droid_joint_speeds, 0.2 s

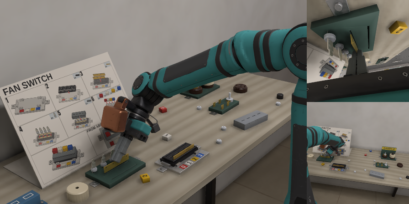R joints 12 -2 121 46 72 -113, 600 44 48, 9 67 -73, -99 14 0, 0. Camera -122 951 715, 50 -77 -39, -84 -54 -3

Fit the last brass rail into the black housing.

[0.26, -0.14, -0.04, -0.10, 0.30, -0.04, 1.00]
